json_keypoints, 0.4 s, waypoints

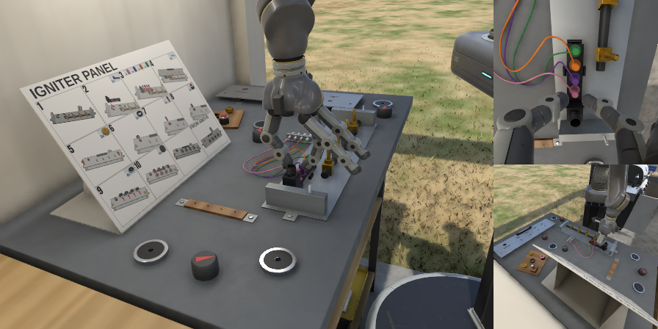R 497 73 63, -6 0 -100, -89 45 5, 19, tips 0 -22 176, 30 125 156, 0 20 178, -30 125 157. Base. Camera 538 795 428, 8 -89 -46, -100 -5 -8
{"arm": {"points": [504.0, 73.0, 182.5, 514.4, 64.6, 61.6, 479.8, 81.8, 63.7], "thumb": [0.0, -22.4, 175.7], "index": [30.3, 125.3, 156.4], "middle": [0.0, 19.5, 178.4], "ring": [-30.3, 124.7, 156.8]}, "base": [0.0, 0.0, 0.000]}

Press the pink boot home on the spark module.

{"arm": {"points": [501.1, 72.7, 184.6, 509.0, 68.0, 64.5, 489.2, 78.6, 64.8], "thumb": [0.0, -15.7, 175.7], "index": [30.3, 125.7, 156.2], "middle": [0.0, 10.0, 178.4], "ring": [-30.3, 124.2, 157.2]}, "base": [0.3, 0.0, 0.000]}
